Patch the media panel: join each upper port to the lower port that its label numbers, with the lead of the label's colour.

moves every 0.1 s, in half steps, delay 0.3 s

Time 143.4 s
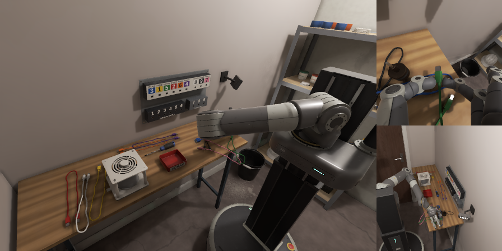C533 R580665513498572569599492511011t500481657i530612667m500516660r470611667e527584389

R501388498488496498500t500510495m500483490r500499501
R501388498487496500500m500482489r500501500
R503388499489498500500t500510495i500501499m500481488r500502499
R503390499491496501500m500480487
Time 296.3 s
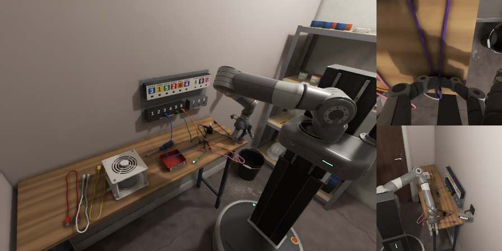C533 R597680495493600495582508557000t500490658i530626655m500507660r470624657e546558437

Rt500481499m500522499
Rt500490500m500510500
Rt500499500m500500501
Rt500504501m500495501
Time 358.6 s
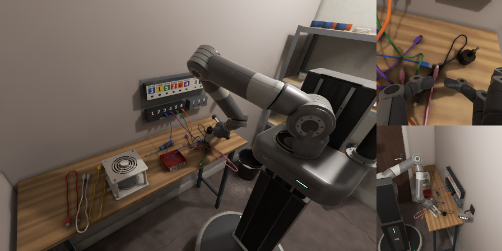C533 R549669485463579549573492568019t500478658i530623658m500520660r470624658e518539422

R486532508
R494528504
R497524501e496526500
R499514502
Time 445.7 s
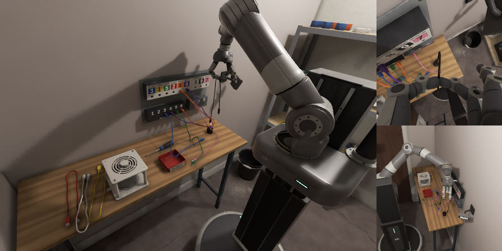C533 R554585524501599513600497510000t500488659i530595676m500507662r470595676e540499419

hold
hold
hold
hold
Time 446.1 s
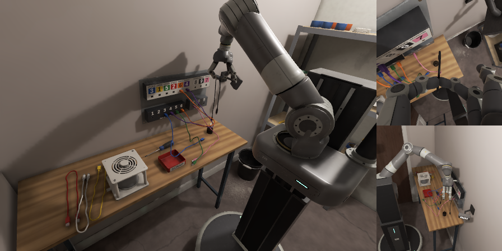C533 R554585524501599513600497510000t500488659i530595676m500507662r470595676e540499419

hold
hold
hold
hold
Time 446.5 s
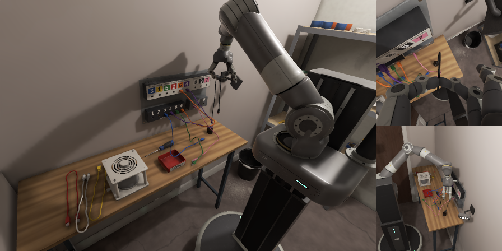C533 R554585524501599513600497510000t500488659i530595676m500507662r470595676e540499419

hold
R505500510498510499500
R509500521496522500500
R514502526494528500500
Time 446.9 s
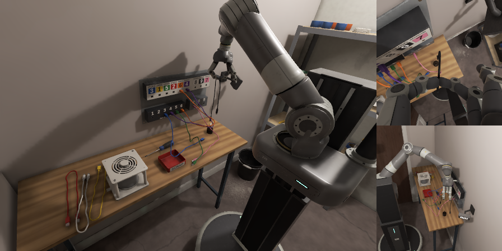C533 R554585524501599513600497510000t500488659i530595676m500507662r470595676e540499419

R513502528496530500500
R512502526496528500500
R512500526496528500500
R513500528495530502500
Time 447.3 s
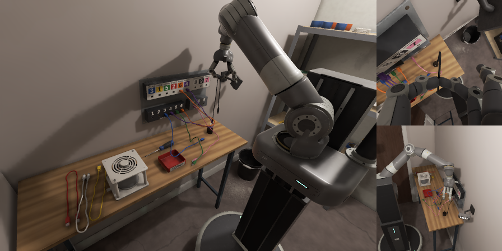C533 R556585528503600509600497496000t500488659i530595676m500507662r470595676e541502424

R513500528495530502500
R514502526497528503500
R512500526497528503500
R512502526495528502500
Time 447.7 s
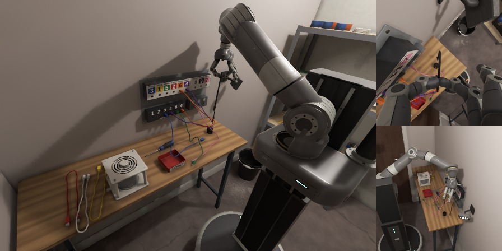C533 R559586534504600505596497473000t500488659i530595676m500507662r470595676e545507433

R514506525497528503500
R519518513497524501500
R520530497499520502500
R523536483499514502500t500520485i500499500m500468474r500499500
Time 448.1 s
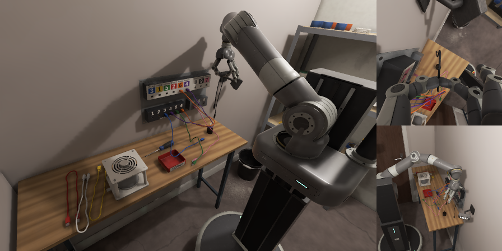C533 R561586540503600500588497453000t500488659i530595676m500507662r470595676e551512441

R527536474500508500500t500517488i500496502m500473479r500496501
R530534464500508500500t500514491i500493503m500477484r500494502
R534532455500508500500t500512492i500495502m500480487
R536530449500506500500t500514491i500499500m500477484r500500501
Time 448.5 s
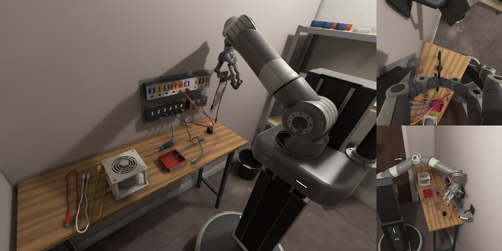C533 R566592540502600498579498439000t500488659i530595676m500507662r470595676e552514443

R536530449500506500500t500516489i500503498m500474481r500503499
R536532449501508498500t500518487i500504498m500472478
R534534449499510497500t500520486i500504499m500469475r500503499
R533534446498510499500t500521484m500467472r500502499
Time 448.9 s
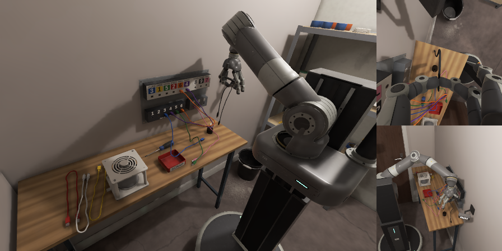C533 R573600531501600498576498435000t500488659i530589679m500507662r470590678e547511438

R531536445500510500500
R530536443500512500500t500519487i500498500m500470477r500499500
R528536442498512499500t500515489i500496501m500475481r500495502
R518536440498510499500t500512492i500495502m500479486r500494502
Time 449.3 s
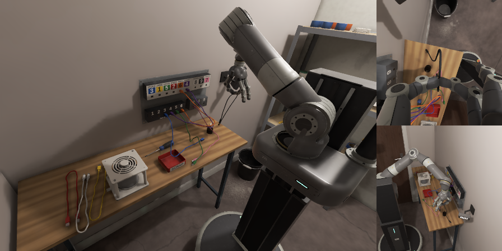C533 R581607519501600498571498430000t500488659i530594677m500507662r470594677e544509433

R508536439501508498500i500498501m500480486r500498501
R493534438501508498500t500511493i500501500m500481488r500502499
R480532437498506499500i500503499r500504499
R471530440498504499500r500503499
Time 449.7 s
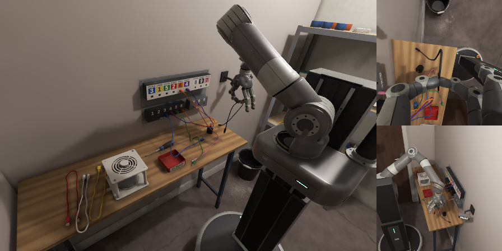C533 R586616506501600498565498424000t500488659i530591678m500507662r470590678e540507429

R467528445i500503499r500502499
R463526450500502500500i500502499r500501499
R459526455e472506466
R458526459498502499500
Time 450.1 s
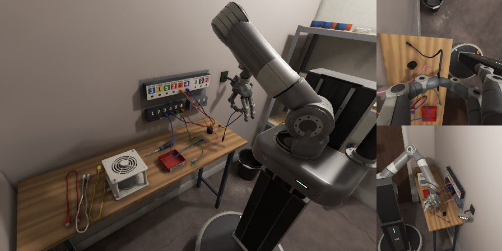C533 R583623492501600498561498421000t500488659i530592678m500507662r470593677e535506421

R458526463r500501500
R461530468
R469538474
R486548486
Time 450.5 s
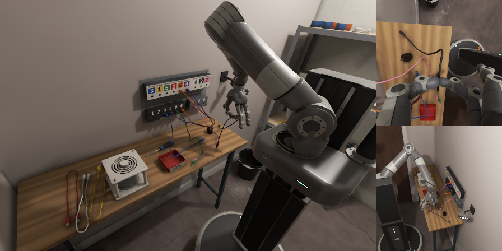C533 R574629482502600498560498420000t500488659i530594677m500507662r470594676e528507413

R501556498
R511558506t500512492m500480486
R516556508t500514490m500477483
R518554509t500516489m500474481
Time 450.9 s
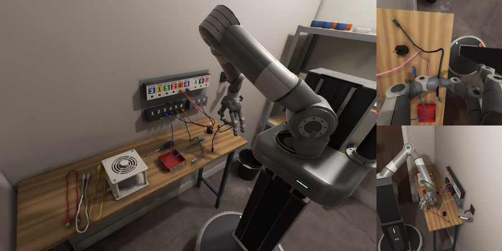C533 R567638477502600498560497420000t500488659i530594677m500507662r470595676e525510410

R521554512t500518487m500471478
R525552513t500520486m500469475
R526550516t500522484m500466472
R528550517
